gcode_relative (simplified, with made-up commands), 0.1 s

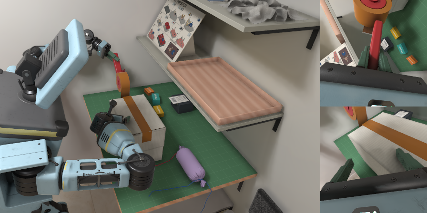R 418 125 1051, 52 72 -46, 82 -58 3, 110. L 521 484 1169, 62 -61 -50, -1 63 -78, 22. Base. Camera 149 -892 1861, 36 73 -58, 92 -39 7

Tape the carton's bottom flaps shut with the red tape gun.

T2 G91 G1 X0.0 Y-3.7 Z2.6 A1.0 B0.0 C0.2 S0.0
